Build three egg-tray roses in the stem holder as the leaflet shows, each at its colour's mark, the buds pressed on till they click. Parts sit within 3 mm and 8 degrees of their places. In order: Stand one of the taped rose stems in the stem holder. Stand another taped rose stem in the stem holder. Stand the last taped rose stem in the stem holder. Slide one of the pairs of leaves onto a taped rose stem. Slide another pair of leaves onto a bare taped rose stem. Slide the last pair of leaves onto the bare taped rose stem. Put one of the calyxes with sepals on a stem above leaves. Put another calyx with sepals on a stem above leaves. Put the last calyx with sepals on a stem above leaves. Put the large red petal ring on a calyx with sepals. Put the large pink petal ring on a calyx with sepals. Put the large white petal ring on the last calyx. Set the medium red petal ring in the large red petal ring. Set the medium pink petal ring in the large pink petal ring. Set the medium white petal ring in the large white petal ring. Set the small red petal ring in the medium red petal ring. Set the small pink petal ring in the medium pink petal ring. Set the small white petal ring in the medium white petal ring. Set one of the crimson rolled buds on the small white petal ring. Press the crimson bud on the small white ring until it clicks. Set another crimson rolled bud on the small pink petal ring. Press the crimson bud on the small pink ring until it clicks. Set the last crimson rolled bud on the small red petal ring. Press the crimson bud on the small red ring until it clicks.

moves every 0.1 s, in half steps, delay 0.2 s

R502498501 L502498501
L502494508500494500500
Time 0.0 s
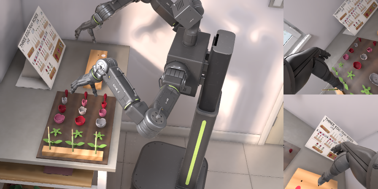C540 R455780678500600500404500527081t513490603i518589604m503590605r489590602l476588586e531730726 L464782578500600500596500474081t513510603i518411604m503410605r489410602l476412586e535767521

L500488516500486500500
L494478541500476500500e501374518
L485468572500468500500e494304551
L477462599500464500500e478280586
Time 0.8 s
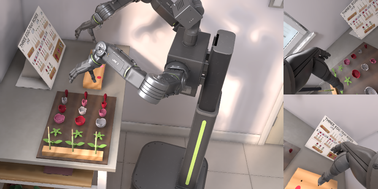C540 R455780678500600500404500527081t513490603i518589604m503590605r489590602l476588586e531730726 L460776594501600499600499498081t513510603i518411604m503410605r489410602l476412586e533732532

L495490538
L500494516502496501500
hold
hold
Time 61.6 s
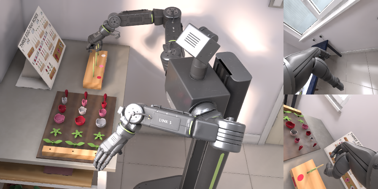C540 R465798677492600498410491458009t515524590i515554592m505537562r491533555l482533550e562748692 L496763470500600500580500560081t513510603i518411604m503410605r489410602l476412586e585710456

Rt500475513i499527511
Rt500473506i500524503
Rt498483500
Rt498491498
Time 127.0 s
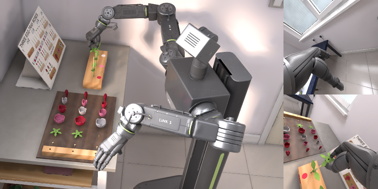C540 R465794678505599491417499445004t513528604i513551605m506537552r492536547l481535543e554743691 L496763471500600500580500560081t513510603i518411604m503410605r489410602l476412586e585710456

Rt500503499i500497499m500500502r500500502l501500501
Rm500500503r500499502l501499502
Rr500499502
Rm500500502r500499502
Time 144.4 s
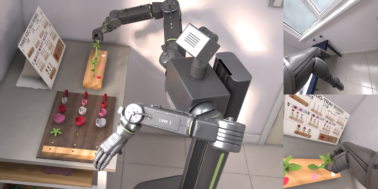C540 R468803705497599486418505557006t513524605i513550605m505537557r492535551l482534546e560736689 L496763470500600500580500560081t513510603i518411604m503410605r489410602l476412586e585710456

R502532500
R502536500
R502536500
R502530500
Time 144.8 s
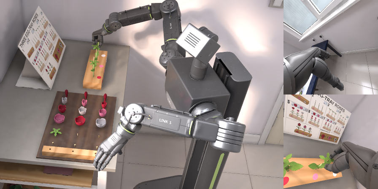C540 R468807704497599486418505557006t513524605i513550605m505537557r492535551l482534546e559737690 L496763470500600500580500560081t513510603i518411604m503410605r489410602l476412586e585710456

R502522500
hold
hold
hold
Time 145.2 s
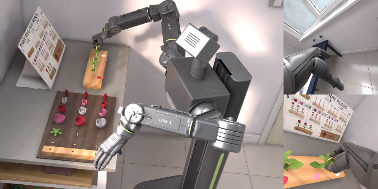C540 R467813704497599486418505557006t512524605i513550605m505537557r492535551l482534546e557738690 L496763470500600500580500560081t513510603i518411604m503410605r489410602l476412586e585710456

hold
Rt500503499i500498499
Rt500501500i500499500
Rt500499500i500501500
Rt500498500i500501500
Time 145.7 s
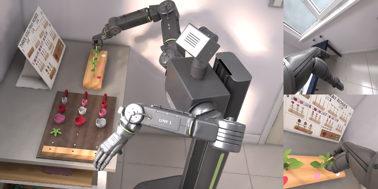C540 R467814704497599486418505557007t513524605i513550605m505537557r492535551l482534546e557738690 L496763470500600500580500560081t513510603i518411604m503410605r489410602l476412586e585710456

Rt500497500i500502500
Rt500497500i500503500
Rt500491500i499512500m500500502r500500502l500500501
Rt500490500i499514500m500499503l500499502
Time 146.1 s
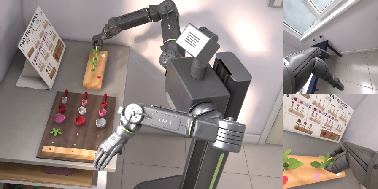C540 R467814705497599486418505557009t513523605i513551605m505537557r492535551l482534546e557738690 L496763470500600500580500560081t513510603i518411604m503410605r489410602l476412586e585710456

Rt500491499i500508500m500499503l500499503
Rt500492499i500502500m500500503r500500502
R504498499t500501500
Ri500499500m500500502l500500501
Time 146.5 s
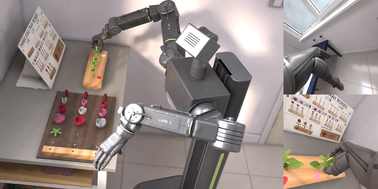C540 R467814705497599486418505557024t513514604i512564605m505536560r492535552l482533548e557738690 L496763470500600500580500560081t513510603i518411604m503410605r489410602l476412586e585710456

R502484500t500504501r500500501
R502458500t500503500
R502430500r500499501
R503412497
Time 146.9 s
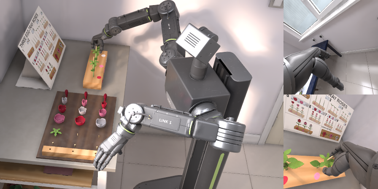C540 R468813705497599487418505557023t513514604i513563605m505536562r492535554l482533549e557738690 L496763470500600500580500560081t513510603i518411604m503410605r489410602l476412586e585710456

R503420497
R503448497
hold
hold
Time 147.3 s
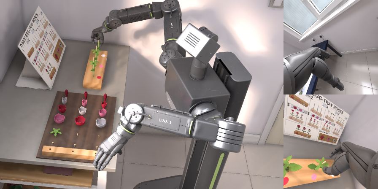C540 R468801705497599487418505557021t513516604i513563605m505536562r492534555l482533550e560735689 L496763470500600500580500560081t513510603i518411604m503410605r489410602l476412586e585710456

hold
hold
R495498472500496500500
R486498444502492500500
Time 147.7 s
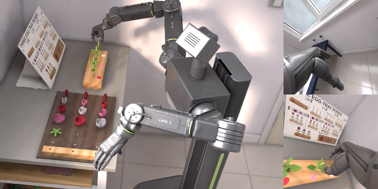C540 R468799705497599487418505557021t513516604i513563605m505536562r492534555l482533550e561734689 L496763470500600500580500560081t513510603i518411604m503410605r489410602l476412586e585710456

R476498407502488500500
R471498386504486501500e474512502
R468498372504484501500
R466498366504482501500
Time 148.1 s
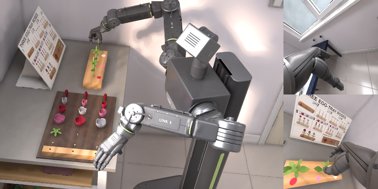C540 R465799695498599487416505554021t513516604i513563605m505536562r492534555l482533550e559734689 L496763470500600500580500560081t513510603i518411604m503410605r489410602l476412586e585710456

R466502366502482501500
R466508364502480501500
R466516366502480501500
R466522366502480501500
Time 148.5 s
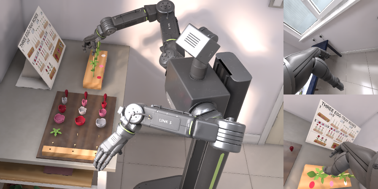C540 R459799674499599490411503545021t513516604i513563605m505536562r492534555l482533550e553738690 L496763470500600500580500560081t513510603i518411604m503410605r489410602l476412586e585710456

R467530370502482501500
R468538372502482501500
R468544374502482501500
R468548374504482501500
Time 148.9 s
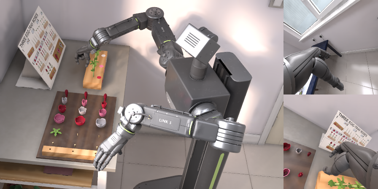C540 R452803652499600492406502535021t513516604i513563605m505536562r492534555l482533550e540749690 L496763470500600500580500560081t513510603i518411604m503410605r489410602l476412586e585710456

R468550374504482501500
R468552374504482501500e412596436
R470552373502482501500e416572430
R469550376502482501500e417546426
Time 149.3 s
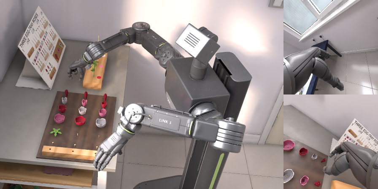C540 R446811632500600494403502526021t513516604i513563605m505536562r492534555l482533550e525767684 L496763470500600500580500560081t513510603i518411604m503410605r489410602l476412586e585710456

R470550373503482503500e421530425
R469550376505482503500e422516421
R469550376505482503500e425514414
R467550376504482501500e431520408
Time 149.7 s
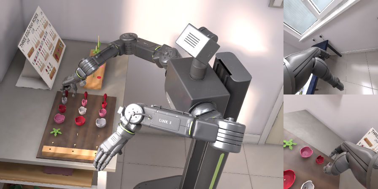C540 R441820611500600496401501516021t513516604i513563605m505536562r492534555l482533550e511777672 L496763470500600500580500560081t513510603i518411604m503410605r489410602l476412586e585710456

R469550378502482501500
R470550382502482501500
R474542397502484501500
R479534419502488501500
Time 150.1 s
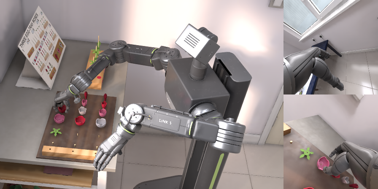C540 R435828591501600499400501506021t513516604i513563605m505536562r492534555l482533550e499781657 L496763470500600500580500560081t513510603i518411604m503410605r489410602l476412586e585710456

R490522451500492502500
hold
hold
R500500502
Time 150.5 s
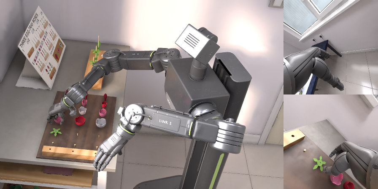C540 R431834578500600500400500499021t513516604i513563605m505536562r492534555l482533550e493785644 L496763470500600500580500560081t513510603i518411604m503410605r489410602l476412586e585710456

hold
hold
R500516502
R500534502500498500500
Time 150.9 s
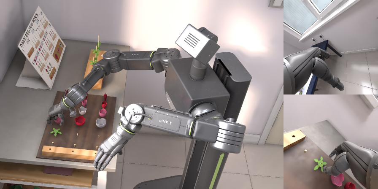C540 R431834577500600500400500498021t513516604i513563605m505536562r492534555l482533550e493786644 L496763470500600500580500560081t513510603i518411604m503410605r489410602l476412586e586710456

R501548504
R500548502
R502544501
R502534501
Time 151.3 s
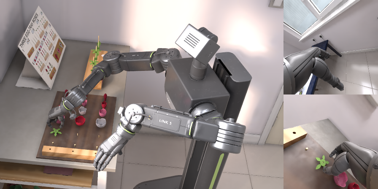C540 R431839578500600500400500498021t513516604i513563605m505536562r492534555l482533550e494787644 L496763470500600500580500560081t513510603i518411604m503410605r489410602l476412586e586710456

R502522501
hold
hold
hold
